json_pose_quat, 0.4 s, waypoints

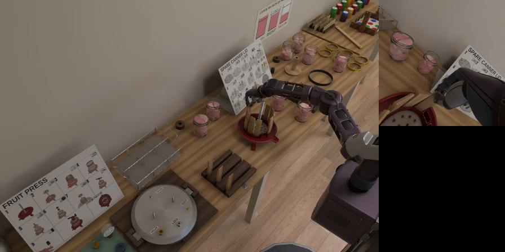R 650 -367 181, 2 1 -100, 99 -14 2, 4, tips 13 30 105, 20 45 106, 6 47 106, -8 34 51, -17 33 47. Base. Camera 105 755 1331, 44 -51 -74, -76 -65 0
{"arm": {"position": [0.650, -0.367, 0.181], "rotation": [0.003, 0.755, 0.655, 0.009], "gripper": 0.004, "thumb": [0.013, 0.030, 0.105], "index": [0.020, 0.045, 0.106], "middle": [0.006, 0.047, 0.106], "ring": [-0.008, 0.034, 0.051], "little": [-0.017, 0.033, 0.047]}, "base": [0.000, 0.000, 0.000]}

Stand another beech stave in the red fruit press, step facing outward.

{"arm": {"position": [0.646, -0.368, 0.171], "rotation": [0.007, 0.755, 0.655, 0.022], "gripper": 0.000, "thumb": [0.013, 0.036, 0.103], "index": [0.019, 0.041, 0.105], "middle": [0.005, 0.045, 0.105], "ring": [-0.008, 0.035, 0.051]}}
